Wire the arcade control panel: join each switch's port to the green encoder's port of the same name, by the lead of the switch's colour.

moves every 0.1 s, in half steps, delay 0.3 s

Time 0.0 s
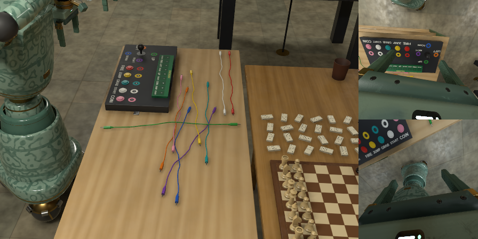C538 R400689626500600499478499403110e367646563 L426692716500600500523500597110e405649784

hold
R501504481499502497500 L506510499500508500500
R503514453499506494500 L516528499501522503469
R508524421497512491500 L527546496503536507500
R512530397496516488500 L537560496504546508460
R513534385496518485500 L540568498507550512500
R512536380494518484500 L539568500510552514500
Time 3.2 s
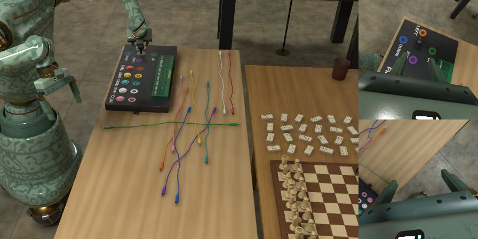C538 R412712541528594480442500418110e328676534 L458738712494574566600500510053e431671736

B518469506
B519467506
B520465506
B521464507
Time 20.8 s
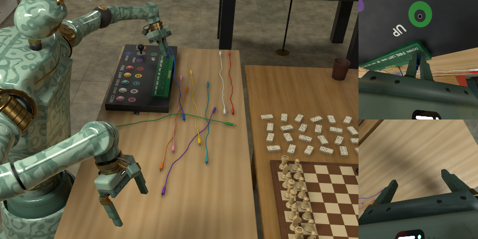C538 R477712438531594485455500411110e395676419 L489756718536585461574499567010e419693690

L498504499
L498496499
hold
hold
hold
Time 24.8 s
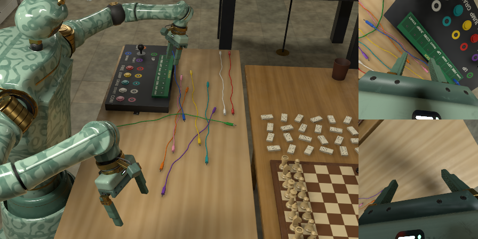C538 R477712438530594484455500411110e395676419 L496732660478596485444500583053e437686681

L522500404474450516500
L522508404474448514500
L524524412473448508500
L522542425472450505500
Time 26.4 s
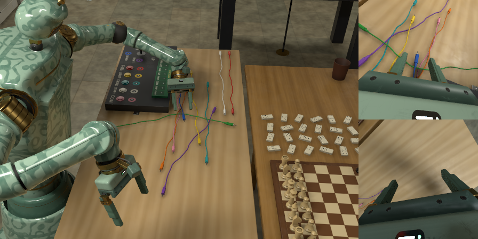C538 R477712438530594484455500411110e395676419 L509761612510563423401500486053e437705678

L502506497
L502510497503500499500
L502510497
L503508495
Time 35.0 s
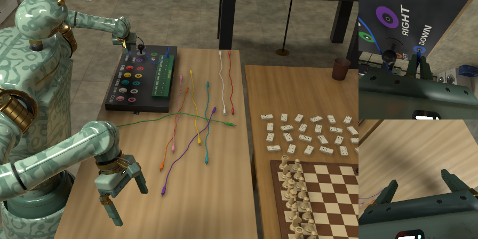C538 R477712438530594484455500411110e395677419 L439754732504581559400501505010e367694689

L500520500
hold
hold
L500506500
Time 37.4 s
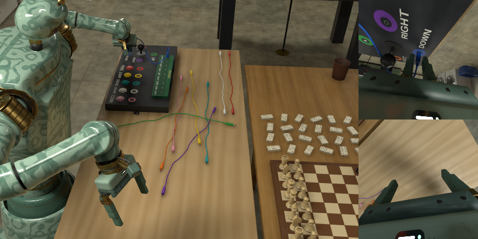C538 R477712438530594484455500411110e395676419 L440757732504581558400501505020e368695690

L504432469486500500537e498496499
L518420471476484500500
L530420463466472501500
L538446427460472499500
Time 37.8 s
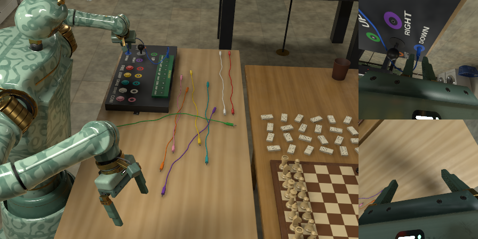C538 R477712438530594484455500411110e395676419 L439748728504582556400501506020e366693689

L539474393459476496500e549478514
L535492378457482495500e538488509
L531500376456488494500e525492505
L526502373457494492500e515498503
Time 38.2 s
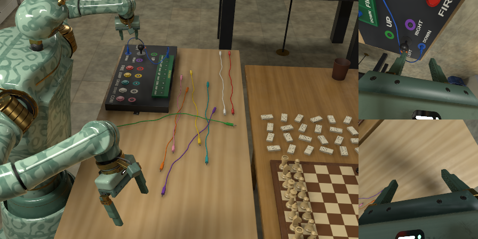C538 R477712438530594484455500411110e395677419 L445733717498593536400501490057e374687692

L522500372458502493500e511502502
L516498370460510495500e515504503
L511500370460514495500e511504502
L506500371460520495500e513502502
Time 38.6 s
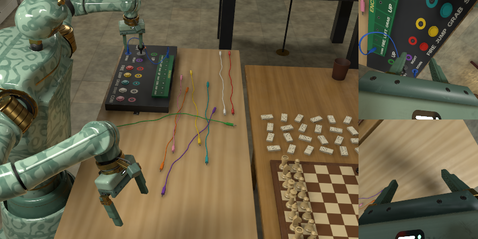C538 R477712438530594484455500411110e395677419 L452733687501600502402501481057e381686694

L500498372461526497500e522506503
L495496373462532498500e532504503
L489496371463536501500e544500503
L483496372465540505500
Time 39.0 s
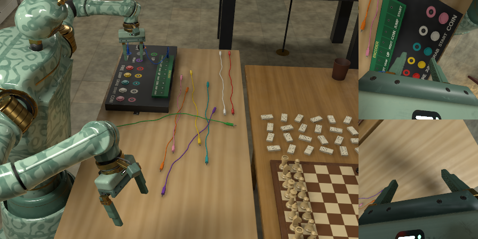C538 R477712438530594484455500411110e395677419 L454733663503597477400500491057e383686694

L481496376467544506500
L477496378467546509500
L474498383470548511500
L472508392472550512500
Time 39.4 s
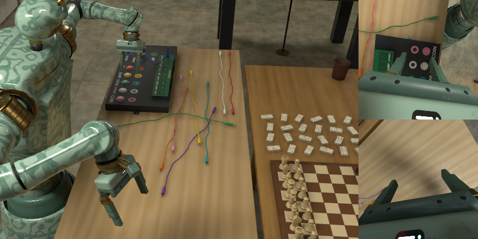C538 R477712438530594484455500411110e395677419 L452732635491588453402500518057e393686695

L469518404475550515500e615498467
L465530420481552514500
L464540436484552513500
L466558450485550519500
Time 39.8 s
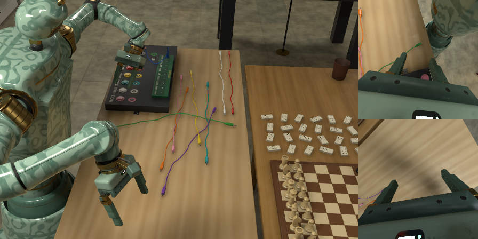C538 R477712438530594484455500411110e395677419 L446733607461573443417499556057e421685690

L472572464486544520500
L482582480488532518500
L491582492490518515500
L498568496
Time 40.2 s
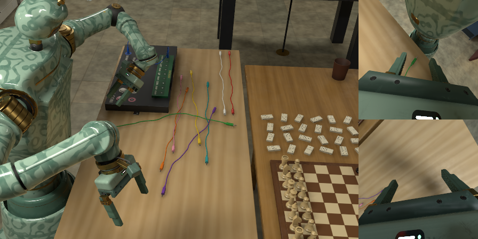C538 R477712438530594484455500411110e395676419 L438744595433560456444499583057e442692677

L499548497499500502500
L498524499
hold
hold
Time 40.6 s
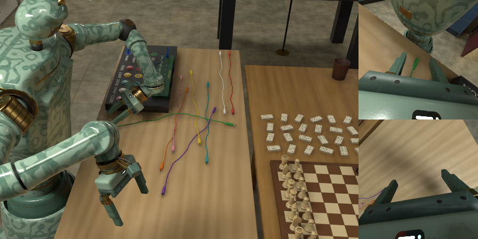C538 R477712438530594484455500411110e395677419 L437759592423550462455499589057e447700671

L500498500501500498468
L500502500
L497506498
L494506498
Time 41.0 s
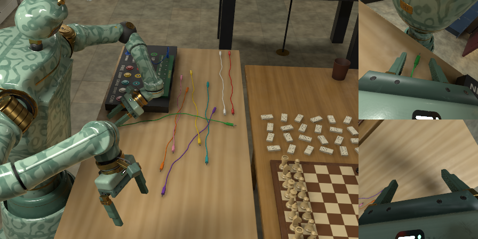C538 R477712438531594484455500411110e395676419 L436762592423550461455499589057e447702670

L494506498498500499500
L497508498
L497508498
L494508498
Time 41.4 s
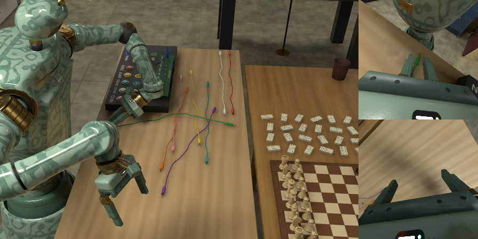C538 R477712438530594484455500411110e395677418 L436763592423551461455499589025e448702670

L493510500
L493510500
L494508498
L495506497
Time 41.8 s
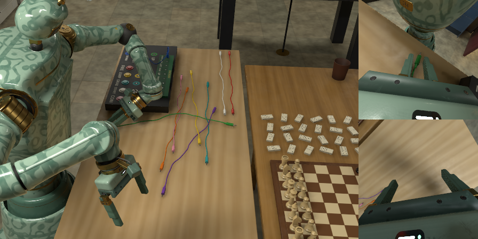C538 R477712438530594484455500411110e395677419 L435765591423551461455500589025e447703670

L496506499
L496508499
L496508499
L500500500
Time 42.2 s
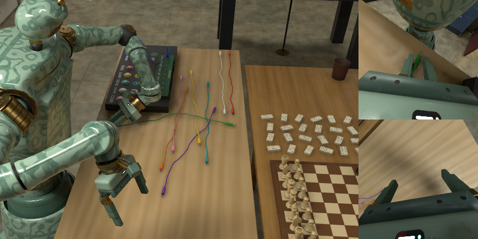C538 R477712438530594484455500411110e395677419 L434767591423551461455500589025e447705670

hold
hold
hold
hold
hold
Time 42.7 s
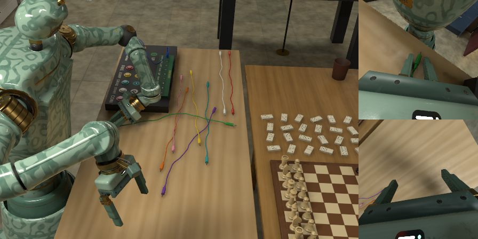C538 R477712438530594484455500411110e395677419 L434767591423551461455500589025e447705670

L499500502500500500475
hold
hold
hold
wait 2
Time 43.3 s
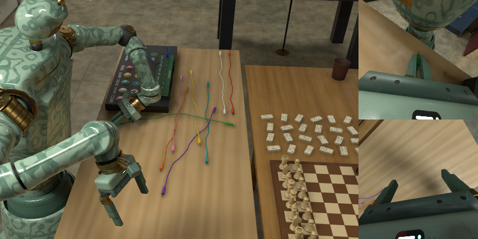C538 R477712438530594484455500411110e395677419 L434767591423551461455500589010e447705670

L498474499
L500446500502500497500
L503420507506502487500
L507404512510502478500
L511398515516494470500
L515400520518484466500
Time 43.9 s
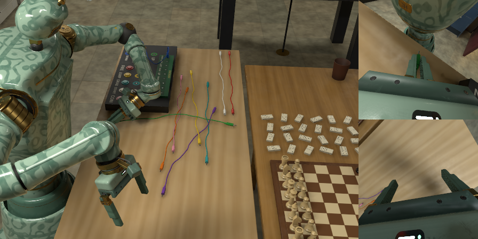C538 R477712438530594484455500411110e395677419 L434762591424552462455500589010e447702671

L522408532520476467500
L532420549521472469500
L545444572524478468500
L555466593527486468500
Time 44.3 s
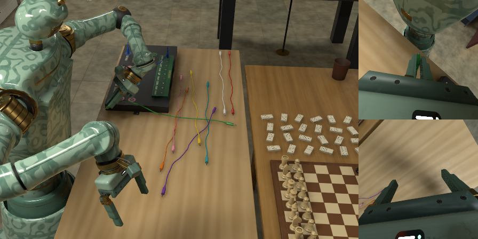C538 R477712438530594484455500411110e395676419 L436740595439571465450500587010e441687679

L559484606528494466500
L560498611528500466500
L563502613531504465500
L563502613531510465500
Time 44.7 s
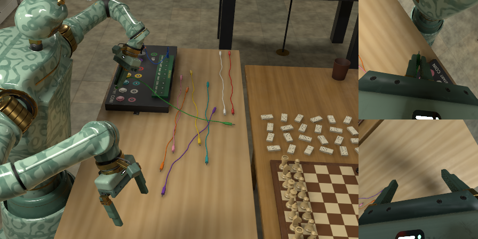C538 R477712438531594485455500411110e395677418 L446727610465589471436500577010e427679687

L561502612529516464500
L563500613528518463500
L563498613526522462500
L564500612524526461500
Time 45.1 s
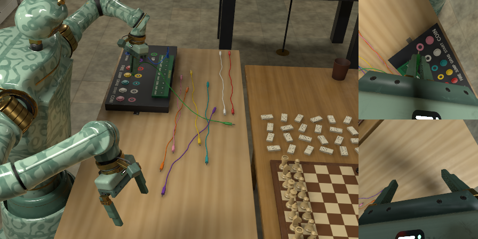C538 R477712438530594484455500411110e395677418 L459727633489599491439501579010e416680691

L564504609523530460500
Re501500498 L561514605520532460500e433528505
Re501500498 L551538588517532461500e433534503
L540562566512528465500e439530497
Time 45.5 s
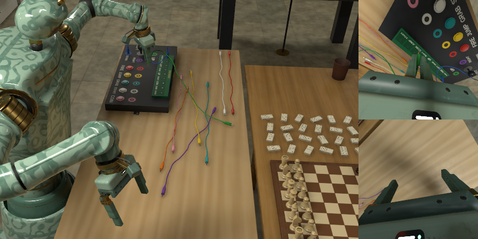C538 R477712438531594485455500411110e395677418 L473727657517598508453501588010e405684694

L525566541509520477500e461518497
L510560521505510489500e482510498
L503552509
L501544506501502498500
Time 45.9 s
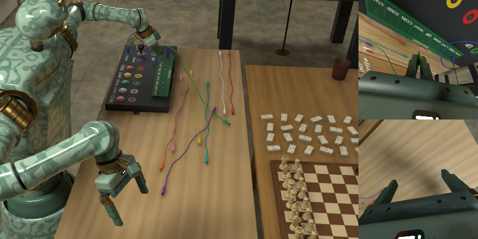C538 R477712438530594484455500411110e395677419 L485737677548587511476501597010e390690694

L499524502
L499508502
hold
hold
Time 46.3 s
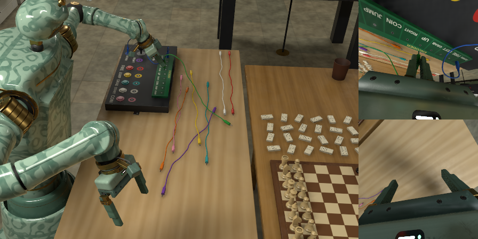C538 R477712438531594484455500411110e395677419 L486747678551585511479500598010e390691694

hold
L500506500
L500514500
L500514500
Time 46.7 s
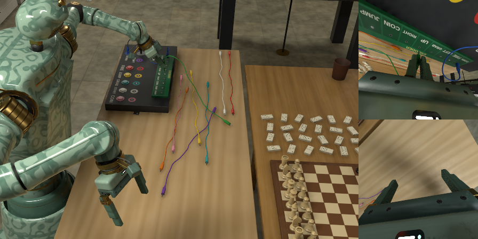C538 R477712438530594484455500411110e395677419 L486748679551585511480500598010e390691694

L500510500
L500510500
L500510500
L500508500
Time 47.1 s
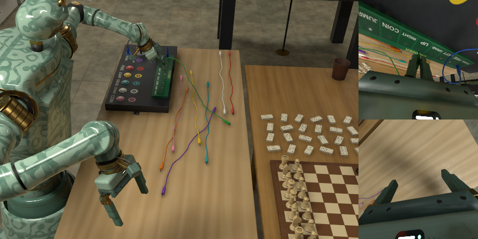C538 R477712438530594484455500411110e395677419 L487751679551585511479500598010e391691694

L498506499
hold
hold
L500506500
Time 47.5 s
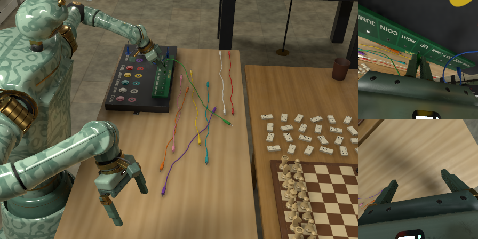C538 R477712438531594484455500411110e395677419 L487752679551585511479500598010e391691694

hold
L500506500
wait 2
L498508499
hold
L500508500
hold
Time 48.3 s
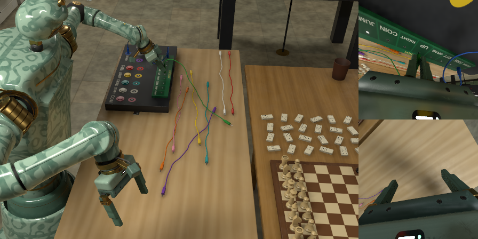C538 R477712438531594484455500411110e395677419 L487753679551585511479500598010e391691694

hold
L500510500
L498518499
L500524500
L500528500
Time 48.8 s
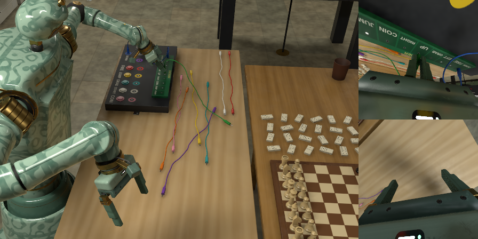C538 R477712438531594484455500411110e395677419 L487753679551585511479500598010e391690694

L500526500
hold
hold
L498508499
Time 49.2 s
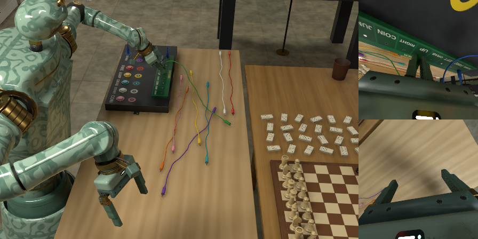C538 R477712438531594485455500411110e395677419 L487755679552584511479500598010e392690694

L498498499
L498496499
hold
hold
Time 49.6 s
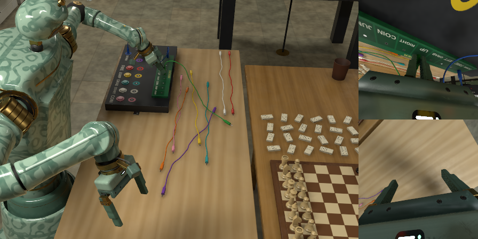C538 R477712438530594484455500411110e395677418 L487755679552585511479500598010e392690694

hold
L498496499500500500510
hold
hold
hold
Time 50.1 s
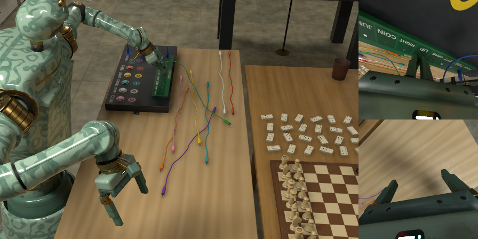C538 R477712438530594484455500411110e395677418 L487755679551585511479500598010e392690694

L497496501
L489482498
L482464495499498502500e478508497
L481442492497490508500e491506499
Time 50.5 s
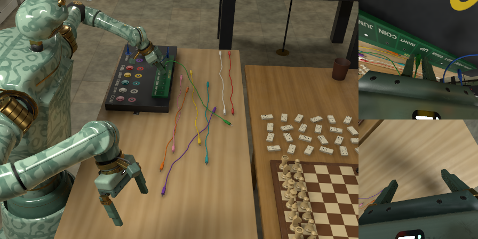C538 R477712438531594484455500411110e395677419 L487755679551585511479500598020e392690694

L487428487496480517540
L505422479493470524500
L521422469489464531500
L538430455485460533500
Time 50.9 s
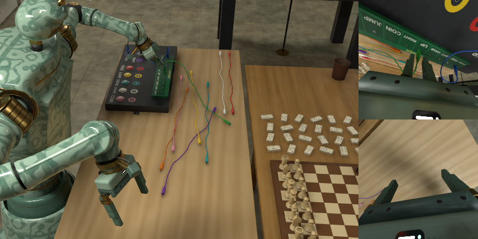C538 R477712438531594484455500411110e395676419 L483745677547587512474500597020e390690694

L549442442483460532500
L557452435480460530500e625448462
R500496500 L560456434479460527500e612444453
R500482500 L556458436479462524500
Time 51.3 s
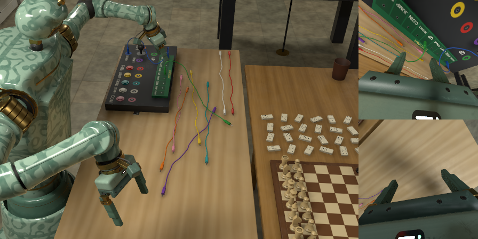C538 R477712438530594484455500411110e395676419 L488731671526596514452500588060e407684693

R500464500 L551462440478466521500
R502452501 L539470454481474514500
R503446502 L525480471487482508500
R502454501 L512490486493490503500
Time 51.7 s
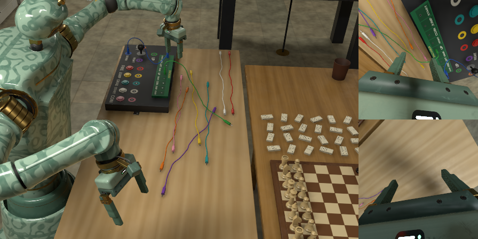C538 R477709438530594484455500411110e396675419 L502720655500600501426500567060e437670680

R502468501
R500482500
R500494500
hold
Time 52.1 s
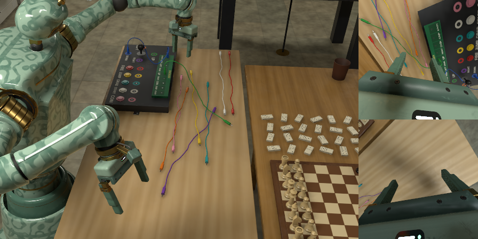C538 R478699438530594484455500411110e398671420 L507716650495600492418500558060e441668676

hold
hold
R500512500e507522497 L500512500e504516501
R501530498e512548496 L500530500501500503500e509538504
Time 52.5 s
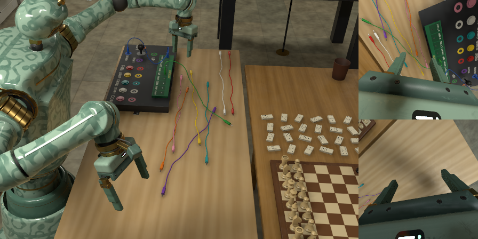C538 R478698438530594484455500411110e398671420 L507716650495600492418500558060e441668677

R503546499501498503500e515566496 L503546499e510558507
R503550499e513570495 L503552499e508564510
R498550499500500500500e509566494 L499550502e505562513
R496544499e503556495 L497542501e504556512
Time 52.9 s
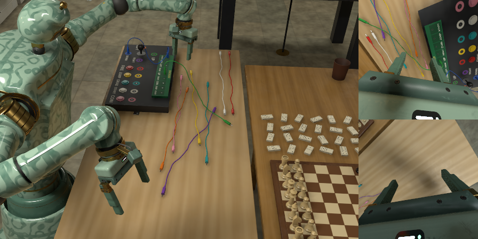C538 R478703438530594484455500411110e400676419 L507721650494600493418499558060e442672677

R496532502e505544496 L497530501e502548511
R496512502499500497500e501526498 L497514501e501532506
L496500499498500499500
R496496499
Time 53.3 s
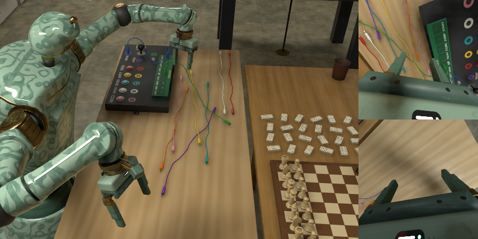C538 R479714438530594485455500411110e402690418 L507732650494600493418499558060e443686679

L497500501
hold
hold
L509500487496494502500
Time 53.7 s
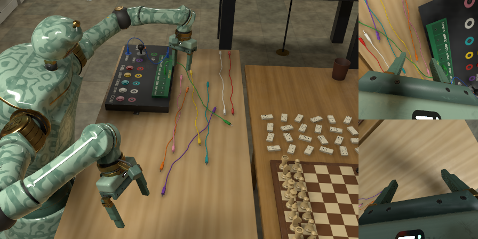C538 R478714438531594485455500411110e402693418 L506732650495600492418500558060e443690680

L528500470490484508500
L549500449480474511500
L565500430472464512500
L574498420467458513500
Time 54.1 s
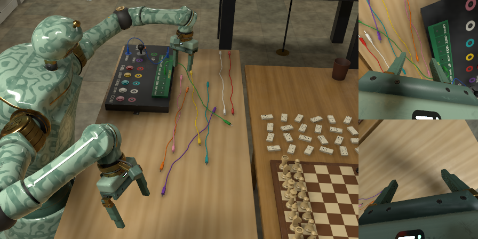C538 R478714438531594485455500411110e402693418 L508732648493599489416500555060e444690680

L579496416465458512500
L583496414464456507500
L585498415463456504500e548538441
L584508419463456501500e541556448
